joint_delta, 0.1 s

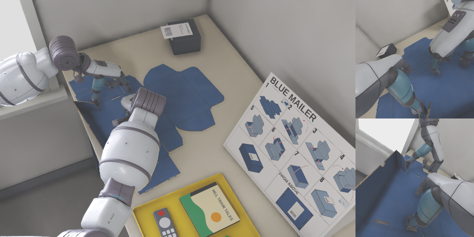R joints 52 13 -46 75 60 -68 -39, 716 77 22, 0 0 -100, 27 96 0, 52, tips 22 8 153, 21 106 154, 8 54 92. L joints 30 22 -14 97 25 -74 13, 720 217 47, -2 -10 -99, -99 11 1, 76, tips 22 8 153, 21 -123 155, 8 -54 93. Torso joints 554. Base. Camera 300 -715 1141, 38 50 -77, 80 -61 0

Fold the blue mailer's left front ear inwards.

R497499498488498507492501t499500500i500501500m500500499 L517517515499547501469501t499500500i500500500m501500500 T499 B500500500
